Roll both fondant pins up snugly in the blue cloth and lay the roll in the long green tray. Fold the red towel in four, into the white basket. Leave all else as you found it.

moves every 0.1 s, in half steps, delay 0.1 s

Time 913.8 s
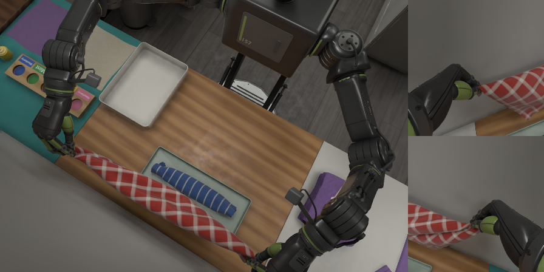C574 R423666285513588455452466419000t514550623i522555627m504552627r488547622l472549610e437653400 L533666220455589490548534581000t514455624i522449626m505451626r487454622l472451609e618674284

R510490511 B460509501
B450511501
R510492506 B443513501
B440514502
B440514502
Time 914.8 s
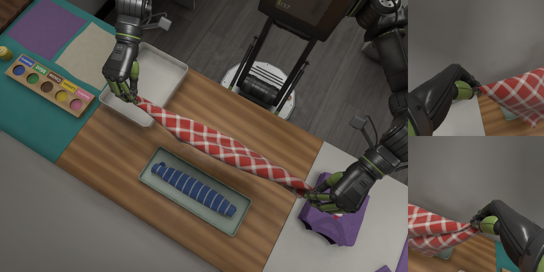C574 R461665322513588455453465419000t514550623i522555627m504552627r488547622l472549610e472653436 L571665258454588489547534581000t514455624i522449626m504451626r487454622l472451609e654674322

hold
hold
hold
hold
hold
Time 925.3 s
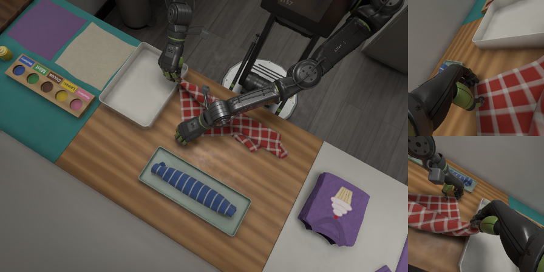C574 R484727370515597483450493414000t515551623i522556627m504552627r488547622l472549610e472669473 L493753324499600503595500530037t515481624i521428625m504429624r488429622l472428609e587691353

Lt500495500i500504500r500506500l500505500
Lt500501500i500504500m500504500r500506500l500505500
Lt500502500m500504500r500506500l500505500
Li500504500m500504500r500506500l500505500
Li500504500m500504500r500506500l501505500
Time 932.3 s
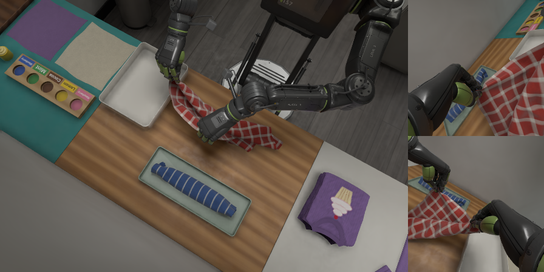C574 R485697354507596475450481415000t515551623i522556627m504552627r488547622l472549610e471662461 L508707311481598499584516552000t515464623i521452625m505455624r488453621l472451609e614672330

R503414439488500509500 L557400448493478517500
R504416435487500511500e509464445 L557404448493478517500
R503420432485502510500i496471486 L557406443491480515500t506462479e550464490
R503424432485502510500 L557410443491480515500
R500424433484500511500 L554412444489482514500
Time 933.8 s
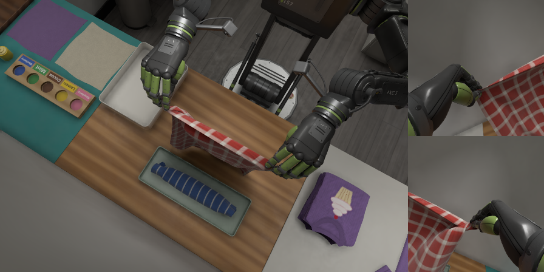C574 R484639305484577439461438432000t515550623i523555627m504552627r488547622l472549610e484642423 L542640270453577457541562567000t515464623i521452625m505454625r488453621l472451609e642651326

R495464497492502505500 L511460493492498505500
R495468501494502503500 L509468496494498503500
R495472504494502503500 L507472500494498503500
R494480506 L505478499
R493486508498500503500 L504484500
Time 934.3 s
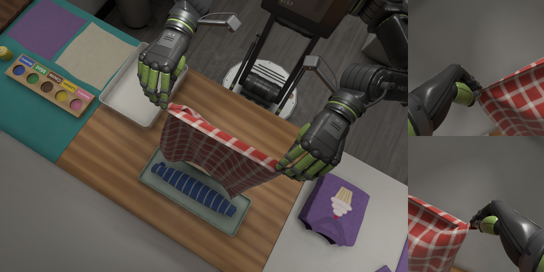C574 R484631303482573434463433436000t515550623i523555627m504552627r488547622l472549610e485641421 L544631268452573452538567564000t515463623i521452625m505454625r488453621l472451609e642649326

R493492508
R493496508500502500500 L504496500
R494500506
hold
hold
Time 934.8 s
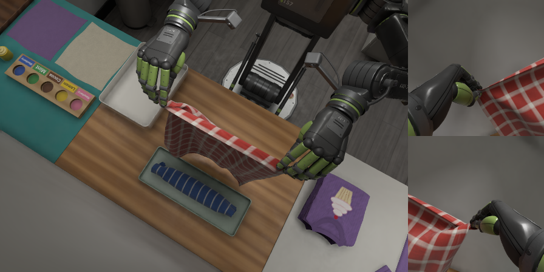C574 R484629303482572433463432437000t515550623i523555627m504552627r488547622l472549610e485640421 L543629268451572451537568563000t515463623i521452625m505454625r488453621l472451609e641648326

hold
hold
hold
hold
hold
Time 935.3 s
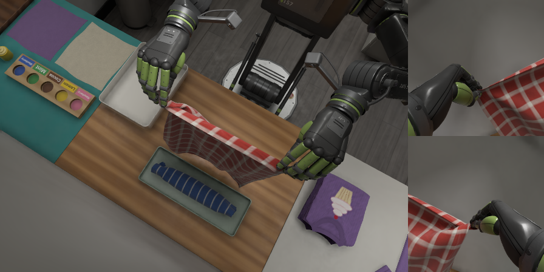C574 R484629303482572433464432437000t515550623i523555627m504552627r488547622l472549610e485640421 L543629268451572451537568563000t515463623i521452625m505454625r488453621l472451609e641648326

hold
hold
hold
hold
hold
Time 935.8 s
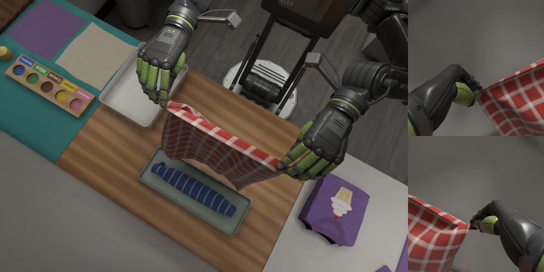C574 R484629303482572433464432437000t515550623i523555627m504552627r488547622l472549610e485640421 L543629268451572451537568563000t515463623i521452625m505454625r488453621l472451609e641648326

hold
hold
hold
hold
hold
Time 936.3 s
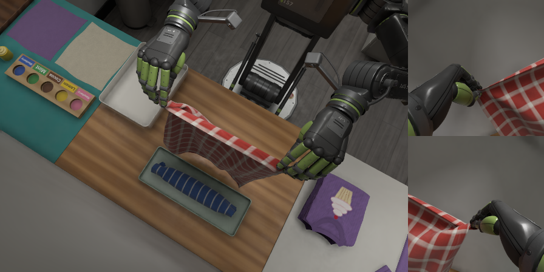C574 R484629303482572433464432437000t515550623i523555627m504552627r488547622l472549610e485640421 L543629268451572451537568563000t515463623i521452625m505454625r488453621l472451609e641648326

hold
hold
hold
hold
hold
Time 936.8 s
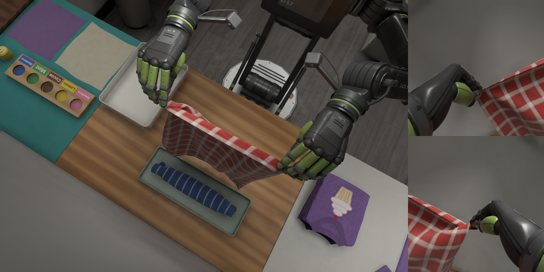C574 R484629303482572433464432437000t515550623i523555627m504552627r488547622l472549610e485640421 L543629268451572451537568563000t515463623i521452625m505454625r488453621l472451609e641648326

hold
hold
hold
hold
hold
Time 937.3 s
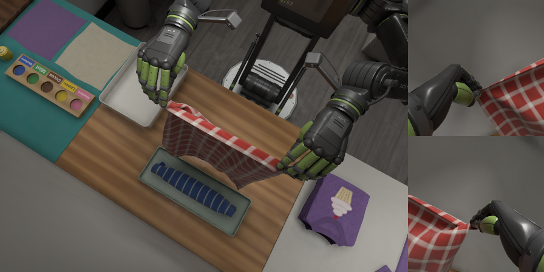C574 R484629303482572433464432437000t515550623i523555627m504552627r488547622l472549610e485640421 L543629268451572451537568563000t515463623i521452625m505454625r488453621l472451609e641648326

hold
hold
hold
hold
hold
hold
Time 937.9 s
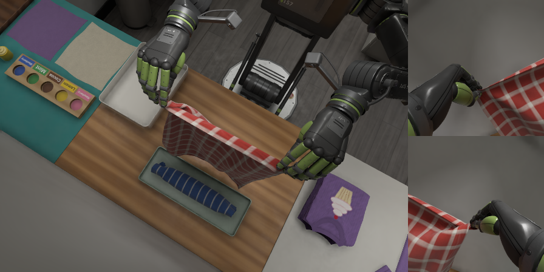C574 R484629303482572433464432437000t515550623i523555627m504552627r488547622l472549610e485640421 L543629268451572451537568563000t515463623i521452625m505454625r488453621l472451609e641648326

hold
R497506510 L507506504
R501512514503502499500 L511512509
R506520522505502499500 L514520515504500498500
R510528527506502497500 L516526524508500495500
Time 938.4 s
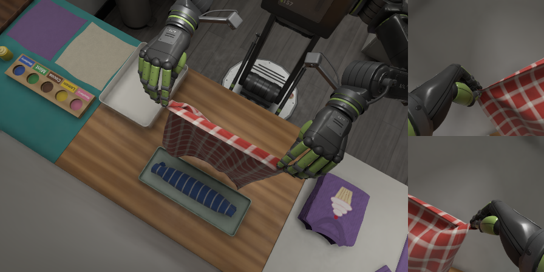C574 R484631305482573434463433436000t515550623i523555627m504552627r488547622l472549610e485640422 L544631270451572451537568564000t515463623i521452625m505454625r488453621l472451609e642649326

R515538534509502493500 L518536532509500493500e524508498
R519546539511502493500 L521544538510500494500e529508498
R524552547513500494500 L526550543511500493500
R527556549513500494500 L528554547512500491500
R529558552514502492500 L529558552514500492500
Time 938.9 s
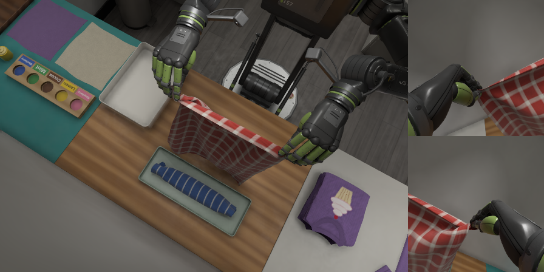C574 R491644315486579441460441430000t515550623i523555627m504552627r488547622l472549610e480644429 L550644280456580459541559570000t515463623i521452625m505454625r488453621l472451609e651653325

R530562555515502490500 L532560556514500492500
R533564559517500491500 L535562558515500490500
R535566563517500491500 L536564561516500489500
R536566565517500491500 L537566564516500489500e533516503
R535566567517500491500e488510532 L537566564515500490500e534514506
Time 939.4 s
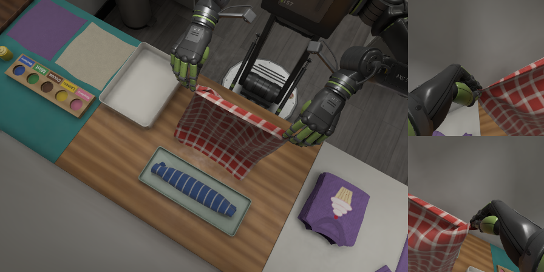C574 R500660330492587452455453424000t515551623i523556627m504552627r488547622l472549610e476648437 L559661296462587469545546577000t515463623i521452625m505454625r488453621l472451609e660658326

R536564565518500490500e491508532 L538562565517500491500e535510504
R537562566518500490500 L538560565518502490500
R537558566517500491500 L538558565516502489500
R537556566517500491500 L537556564515500490500
R536554565515500490500 L538552562515500490500
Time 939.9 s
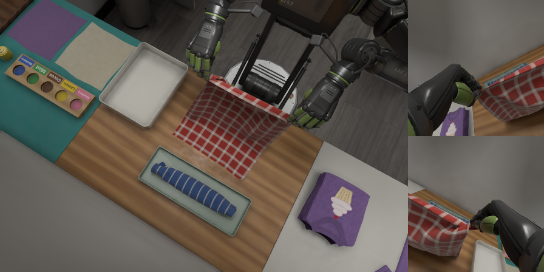C574 R509675346498593463453467418000t515551623i523556627m504552627r488547622l472549610e474650444 L568675311469593481548533581000t515463623i521452625m505454625r488453621l472451609e667660327

R536552565515502490500 L538550562515500490500
R535550563516502493500 L538548562515500490500
R535546558516500493500 L535546558512500491500
R530540551513500494500 L529540550511500493500
R522530541510500494500 L523530539510500494500e513498505
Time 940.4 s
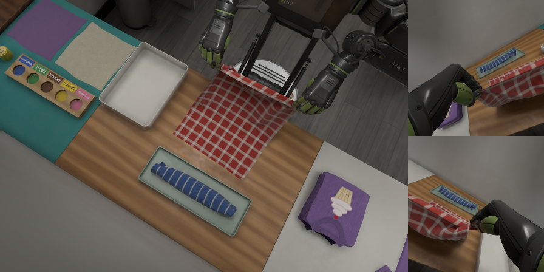C574 R518688362505597475450481415000t515551623i523556627m504552627r488547622l472549610e472653448 L578689328475597492549519585000t515463623i521452625m505454625r488453621l472451609e673664329

R515522530 L518520529508502495500e511498504
R511514521504500498500e499500506 L512512519
R506506510e501494503 L506506510501500498500
R502500504503500499500 L502500504
hold
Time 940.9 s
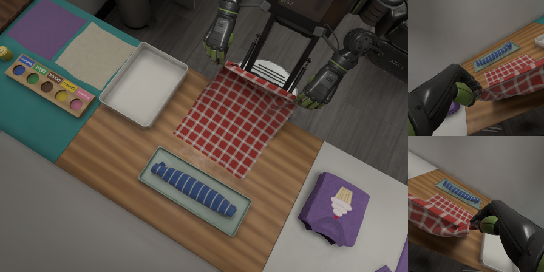C574 R522693368508597479450485415000t515551623i523556627m504552627r488547622l472549610e472654450 L581693333478597496550514586000t515463623i521452625m505454625r488453621l472451609e675664330

hold
hold
hold
hold
hold
